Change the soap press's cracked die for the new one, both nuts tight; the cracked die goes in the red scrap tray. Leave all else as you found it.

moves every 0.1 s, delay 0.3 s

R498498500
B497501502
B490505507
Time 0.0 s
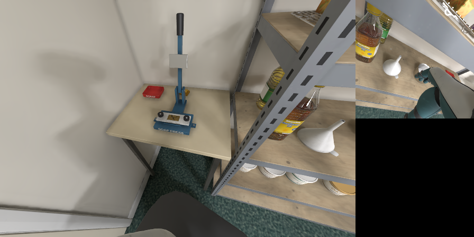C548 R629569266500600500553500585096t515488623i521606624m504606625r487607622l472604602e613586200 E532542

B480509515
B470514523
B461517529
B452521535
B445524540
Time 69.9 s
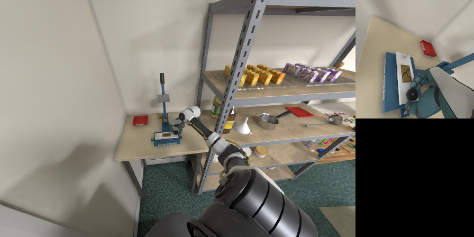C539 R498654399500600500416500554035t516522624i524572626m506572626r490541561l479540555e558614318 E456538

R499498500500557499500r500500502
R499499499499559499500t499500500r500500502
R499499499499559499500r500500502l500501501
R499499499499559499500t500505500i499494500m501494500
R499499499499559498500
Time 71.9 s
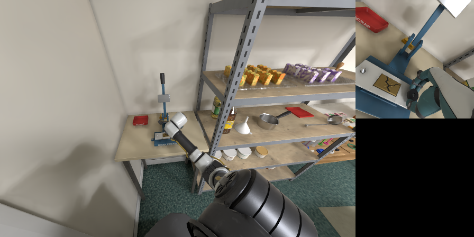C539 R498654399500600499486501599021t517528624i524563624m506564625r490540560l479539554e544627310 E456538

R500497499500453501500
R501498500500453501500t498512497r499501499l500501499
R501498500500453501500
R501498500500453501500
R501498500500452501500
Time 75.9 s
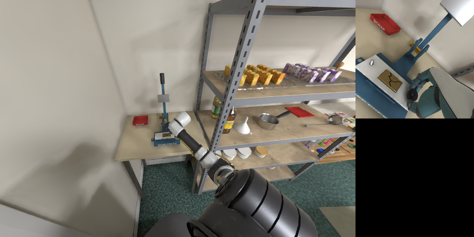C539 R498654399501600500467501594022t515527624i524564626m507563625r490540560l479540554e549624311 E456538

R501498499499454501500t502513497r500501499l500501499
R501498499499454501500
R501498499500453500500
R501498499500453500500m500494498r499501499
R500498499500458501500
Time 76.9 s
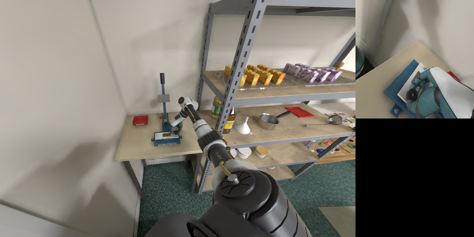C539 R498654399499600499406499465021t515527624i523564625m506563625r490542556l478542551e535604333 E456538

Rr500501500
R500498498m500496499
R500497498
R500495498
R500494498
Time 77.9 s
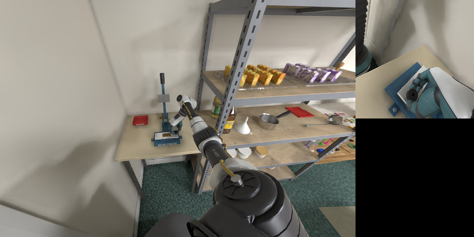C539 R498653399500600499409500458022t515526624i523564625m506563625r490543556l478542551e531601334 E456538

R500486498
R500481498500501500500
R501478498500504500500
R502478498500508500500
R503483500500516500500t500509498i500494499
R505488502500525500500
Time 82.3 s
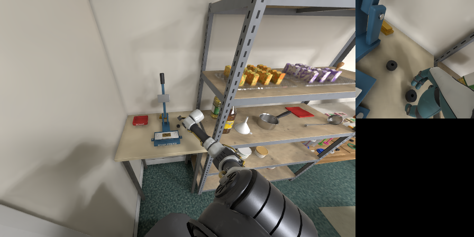C539 R525663419500600499498501600043t515518624i524576625m506576625r490540564l479539559e553617318 E456538

R451478473500496500500t500496500i500504500
R446483472500497500500t500494500i500506500m500506500
R444488471500497500500
R447494472500496500500t500494500i500506500m500506500
R452499475500496500500i500504500
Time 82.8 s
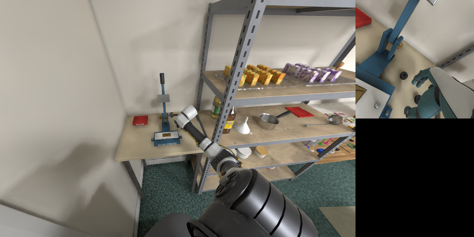C539 R509651411500600500493500600055t515512624i524581625m506582625r490540566l479539559e549620317 E456538

R464502481500497500500t500496500i500503500m500503500
R475503486500498500500
R487502492i500501500
hold
hold
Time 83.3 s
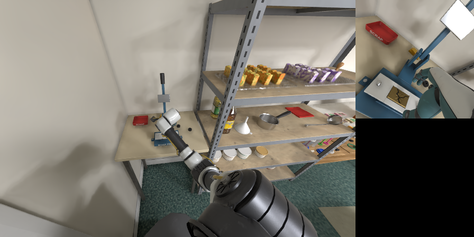C539 R485649399500600500488500599069t515505624i524589625m507589625r490540566l479539559e528628310 E456538

hold
hold
hold
hold
hold
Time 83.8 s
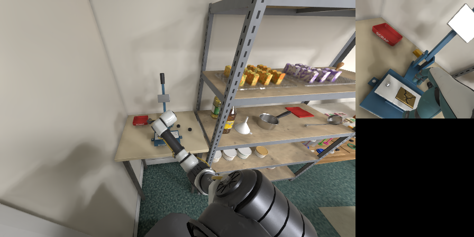C539 R481650397500600500487500599071t514504624i524589625m507589625r490540566l479539559e525629309 E456538

R500503499t501503500i500498500m500498500
R500509499t501508500i500496500m500496500r500500499l500501499
R501516498t500504500i500498500m500498500r500500501l500501500
R501519498t500511500i500494500m500494500r500500498l500501498
R500517498t500504500r500500501l501500501
R500511498t500503500i500495500m500495500
R499504499t500498500i500495500m500495500r500500501
Rt500505500i500498500m500498500
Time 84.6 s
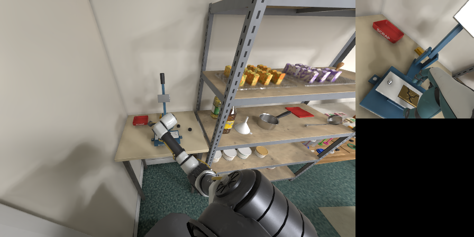C539 R482656397500600500487500599060t515511625i524585625m506586625r490540565l478540559e526630307 E456538

Rt501516498i499495499m500495499r500500497l500500498
R500498498t502526495i499491499m500492498
Rt502525495i499489499m499490498r500500497l501500497
Rt502525495i499486499m499487498r500500497
Rm500486497r500500497l501500498
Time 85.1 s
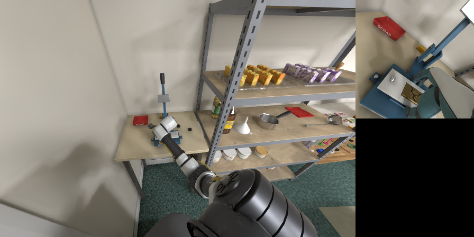C539 R482659397500600500487500599052t515514625i524581625m506581625r490540565l479539559e525631306 E456538

Ri499486498r500500497l500500498
Rm500487497r500500497l500500498
hold
R500498499r500501497l500501498
R500497499
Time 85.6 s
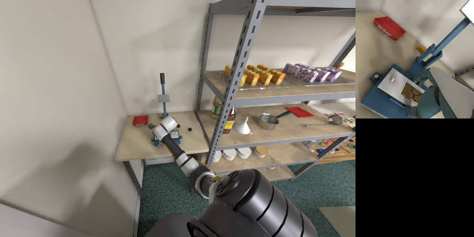C539 R482659397500600500487500599050t515515624i524580625m507580625r490540560l479540555e526631306 E456538

R500495499
R500491499r500501499l500501498
R500486499
R500482499
R499479499r499501499
R500478499
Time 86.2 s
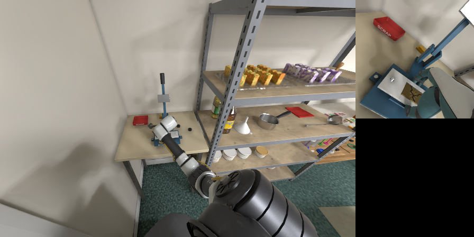C539 R482658397500600500487500599050t515515624i524580625m507580625r490541557l478541552e526631306 E456538

R503476500
R510477507500502500500
R520482516500505500500
R531491524500509500500
R539501531500512500500
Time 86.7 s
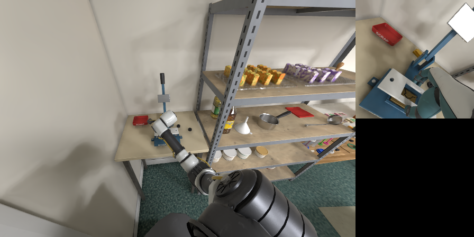C539 R482649397500600500487500599050t515515624i524580625m507580625r490542556l478541551e526629309 E456538

R544510535500516500500
R544517535501519500500
R541522532501521499500
R535525527501521499500
R526525520501518499500
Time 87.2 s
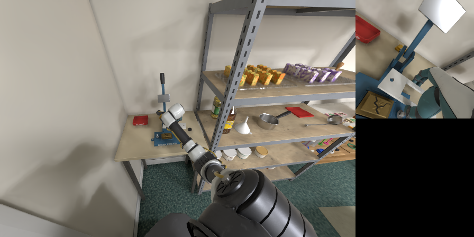C539 R497647410499600499504501600050t515515624i524580625m507580625r490542556l478541551e533622318 E456538

R516523512501514500500
R508517506501509500500
R503510501
R500504499
hold
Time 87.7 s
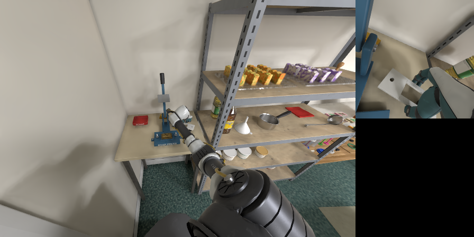C539 R513659423500600500535501594050t515515624i524580625m507580625r490542556l478541551e530617322 E456538

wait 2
Rt500513498i500494499m500494499
Rt500501500i500499500m500499500
Rt500498500i500502500m500502500
Rt500496500i500504500m500504500
Rt500491500i500509500m500509500r500499502l500499501
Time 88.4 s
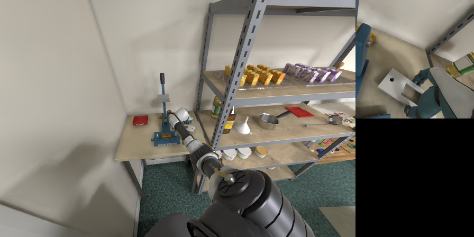C539 R514663424500600500538500592051t515514624i524581625m507581625r490542556l478541551e528617323 E456538

Rt500492500i500507500m500507500r501497503l501497503
Rt500496500i500502500m500502500r500499506l501498505
Rr500500504
R500496498t500501500r500500503l500500502
R500492498r500500502l500500502
R500486498r500500502
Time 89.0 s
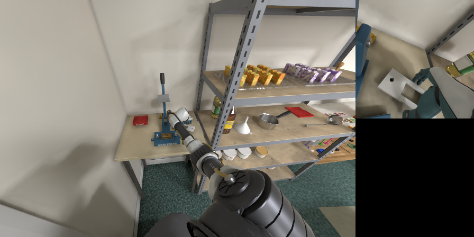C539 R514663424500600500538500592069t515505625i524589625m507589625r490540560l479539554e528617323 E456538

R499479497500498499500m500501500r500500502l501500502
R497476492499495498500t500497500i500503500m500503500r500500502
R494477486499491496500r500500502l500500502
R491481480498487495500t500495500i500505500m499505500
R489486474498484493500
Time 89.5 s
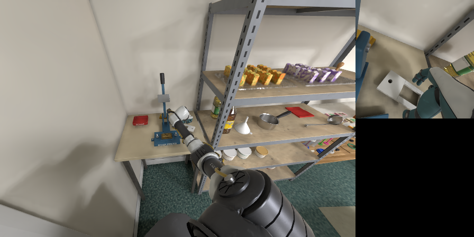C539 R514659423500600500537500593067t515506625i524588625m507588625r490540564l479539558e529617323 E456538

R487491469498482493500t500495500i500505500m500505500
R486496467499482493500t500496500
R487499469499482493500t500495500i500505500m500505500
R488503471499483493500
R491505478500485494500t500497500i500503500m500503500
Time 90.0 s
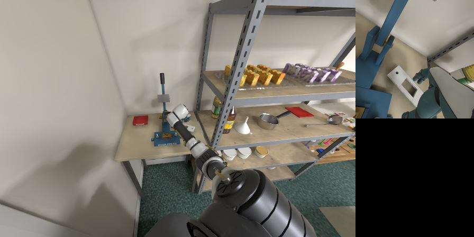C539 R510651413510599499516500599080t515500625i524594625m506594625r490540566l478539559e535621318 E456538

R494504485500490496500
R497501492500494498500m500501500
hold
R499499499
hold
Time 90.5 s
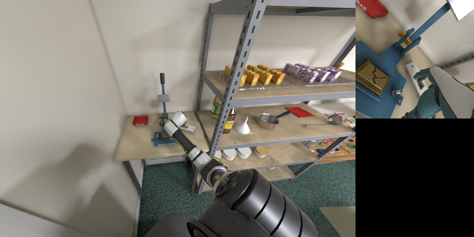C539 R505653402521598502489500599091t515493624i524600625m506600625r490540566l478539559e539627311 E456538

hold
hold
Rt500499500i498501500m500494500
Rt501498499i496503499m499472493
Rt500496499i493504499m499451472
Rt500495499i493504499m500455457
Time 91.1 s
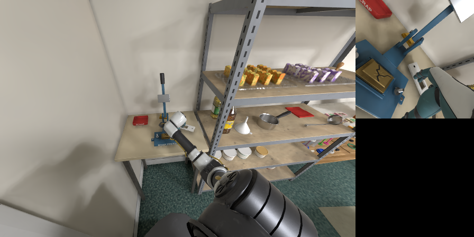C539 R505653401521598503487500599092t515493625i524600625m506600625r490540566l478539559e539628310 E456538

Rm503476463
hold
Rm500498493
Rm500500495
hold
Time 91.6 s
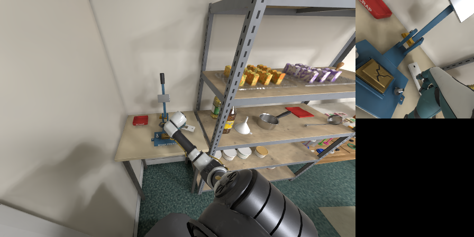C539 R505653401521598503487500599071t515488623i515604624m506544581r490540566l478539559e539628310 E456538

Rt500501500
R499497498501497498500
R497496497501492496500t500502501i500499500
R493493495502484494500
R489491494503478491500t500503501i500499500
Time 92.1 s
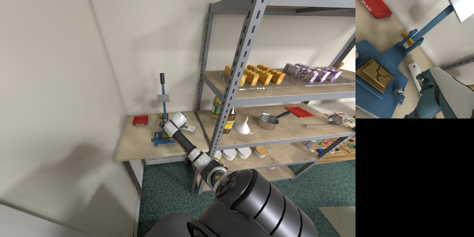C539 R505653401521598503487500599070t515488623i515604624m506544574r490540566l478539559e539628310 E456538

R487490492504473489500t500503501
R484490491505471489500t500504501i500501500
R483491490507470490500t500507502i500498501m500500499
R482492490508469490500t500503500i500502499m500499500
R482493489509469491500t500502499i500500499m500499500
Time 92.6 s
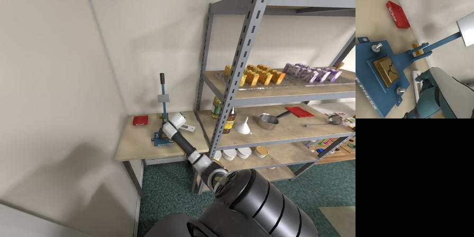C539 R501650399532593516454500589064t515492624i515597626m506544574r490540566l478539559e540629308 E456538

R482494489509470492500t500501500i499500500
R483496489510470493500t500510501i500489501m500500498r500500498l501501498
R484498490511470494500t500502500i500498500m500501500r500500501l501500500
R485500490512469496500t500507500i500494500m500501499r500500499l500500499
R487501491512469497500t500499499i500501499m500500501r500500501l500500501
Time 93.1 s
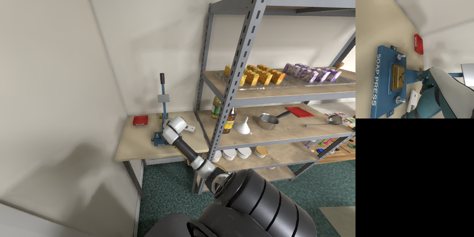C539 R492647396530583546416500554058t515497625i515597626m506543574r490540566l478539559e543631303 E456538

R489502492512471498500t500501499m500500501
R491503493511473499500t500500499i500500499
R494503495509479500500t500505500i500496500m500500499
R496502497506486501500t500501500i500499500m501500500
R498501499502493501500m500500501
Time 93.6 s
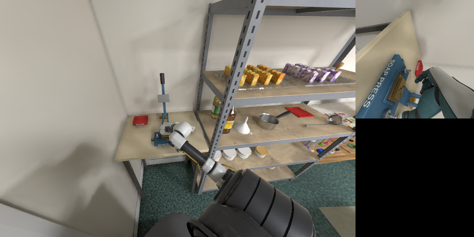C539 R484647393504569572400500505049t515503625i515591626m506544574r490540566l479539559e555629300 E456538

R499499499501497500500m500500501
hold
R499499499
hold
R499499500
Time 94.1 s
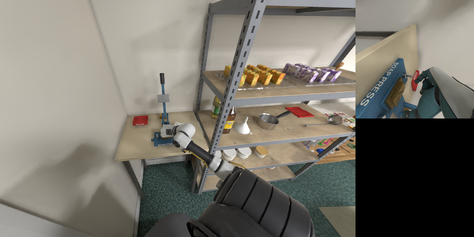C539 R482648392490564576401500487047t515505624i515590626m506544575r490540566l479539559e563625301 E456538

R499500501
R499503503499500500500t500502500i500499500
R498507505t500509500i501492500m500500498r500500499l500500499
R498510506t500503500i500498500m500500499r499500500l500499500
R498514506t500498500r500500501l500500501
R498516504m500500501r500500501l500500501
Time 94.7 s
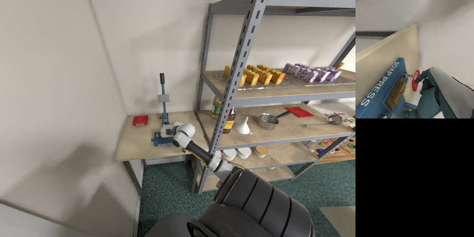C539 R482649393490565576401500487046t515506624i515589626m506544575r490540566l479539559e562626302 E456538

R499516501
R499513500t500504500i500496500
R500508499
R500504499i500496500
R500501499t500504500i500496500
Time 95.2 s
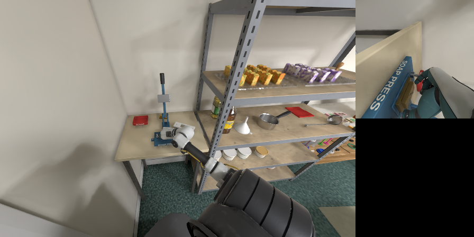C539 R481657395490565576401500487044t515506624i515587626m506544574r490540566l478539560e557628301 E456538

hold
Rt501504500i501496500
Rt501504500i501495500
Rt501499500
Rt502503500i501496500
Rt502514499i502487499m500500498r500500497l501500498
Rt503524496i503477496m500500497
Rt503526495i503474495m500500497r500500497l501500497
Rt503527495i503472494m500500497r500500497
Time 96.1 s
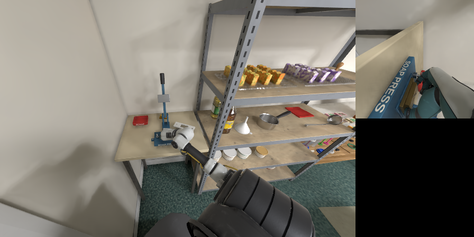C539 R481659396490564576401500487036t514511624i515581626m506544574r490540566l478539560e557629300 E456538

Rm500500497r500500497l501500497
R499499499m500500497r500500497
R499497499m500500497r500500497l500500498
R499493499m500500497r500501497l500500498
R499488499
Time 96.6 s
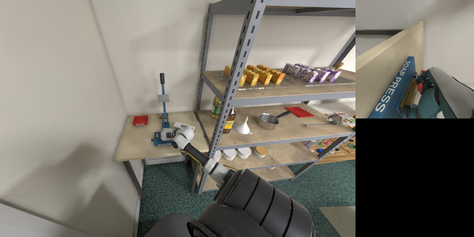C539 R481659396490564576401500487034t514513624i515581626m506544569r490540561l479539555e557629300 E456538

R499481499t502526495m500500497r500501498l500501498
R499475498
R499473493500503500500
R498472487500507500500t499527495m500501499r499501499l500501499
R496475480500511500500
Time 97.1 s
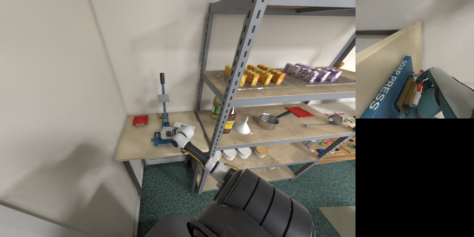C539 R481655395490565575401500487034t517513624i515581626m506544565r490541558l479540552e558628300 E456538

R495480476501513500500
R496487478501512500500r500502499l500501499
R497491484501509500500
R499494492500505500500
hold
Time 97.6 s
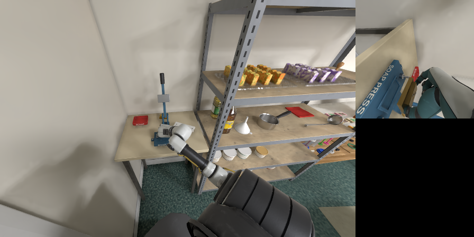C539 R481644388502565576400500502035t516513624i515581626m506545563r490542556l478541551e556631297 E456538

hold
hold
R499497498
hold
hold
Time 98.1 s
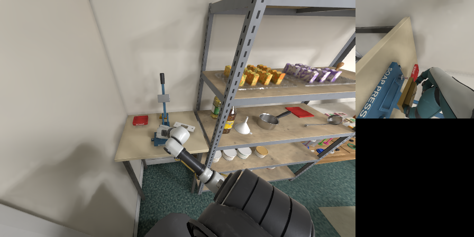C539 R481643385506565576400500508035t516513624i515581626m506545563r490543556l478542550e552634293 E456538

R499497498
hold
Rt499526495
R499497498
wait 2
B502498502
B508492509
B518483519
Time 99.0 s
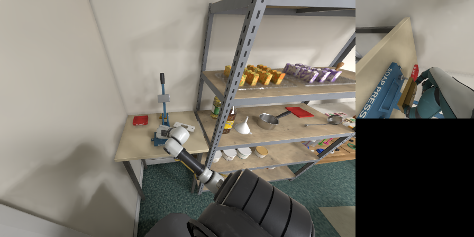C539 R480643385506565576400500508035t515513624i515581626m506545563r490543556l478542550e551634292 E456538

R499500503 B529473530
B539465538
B544460544
B548457547
B547457548
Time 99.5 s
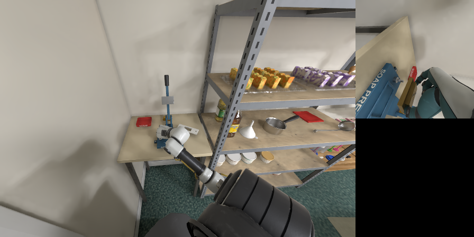C538 R480642387506564576400500508035t515513624i515581626m506545563r490543556l478542550e552634296 E456538

B545459546
B540464541
B532472532
B523480523
B512489512
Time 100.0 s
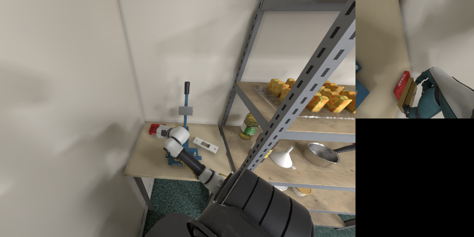C539 R480643385506565576400500508035t515513624i515581626m506545563r490543556l478542550e551634292 E456538

hold
hold
hold
hold
hold
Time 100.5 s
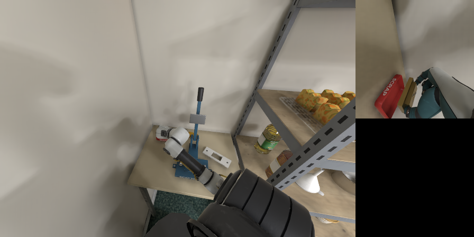C539 R480643383506565576400500508035t515513624i515581626m506545563r490543556l478542550e552634290 E456538

hold
hold
hold
R500497498
R499497502
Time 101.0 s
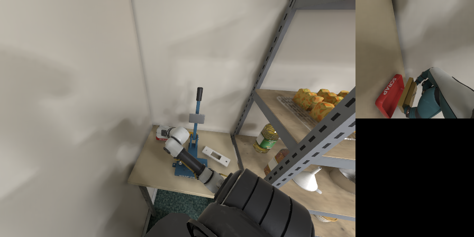C539 R480643385506565576400500508035t515513624i515581626m506545563r490543556l478542550e552634292 E456538

R498499507500501500500
R497503515501502500500
R496508522501504500500
R495511526501504500500
R495512525501504500500
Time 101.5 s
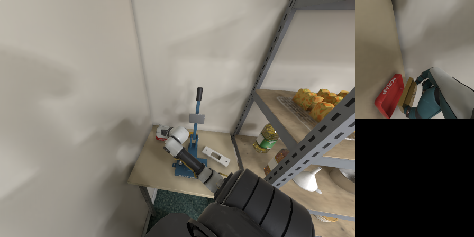C539 R480643387507565576400500509035t515513624i515581626m506545563r490543556l478542550e551634294 E456538

R496511518
R498507510
R499502503500501500500
hold
hold
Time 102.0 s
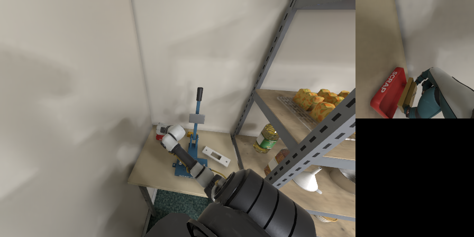C539 R478650399511564576401500515035t515513624i515581626m506545563r490543556l478542550e542635297 E456538

hold
hold
hold
R501496499
hold
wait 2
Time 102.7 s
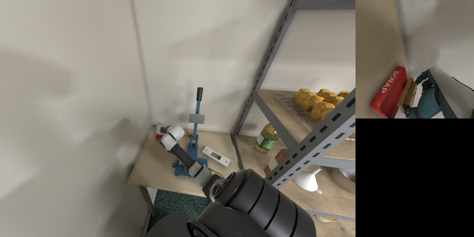C539 R478651400512564576401500515035t515513624i515581626m506545563r490543556l478542550e540635298 E456538

R499500500
R499505502499500500500
R498512505498501501500t499526495
R498517506498501501500
R499518504498501500500
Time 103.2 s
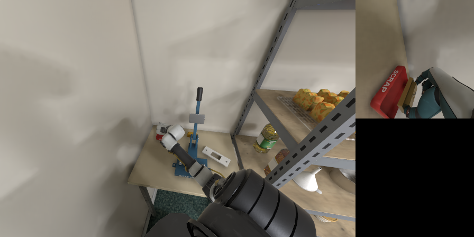C539 R478652401512564576401500515035t515513624i515581626m506545563r490543556l478542550e541634298 E456538

R500515501
R500509498
R500505497
R500501498
hold
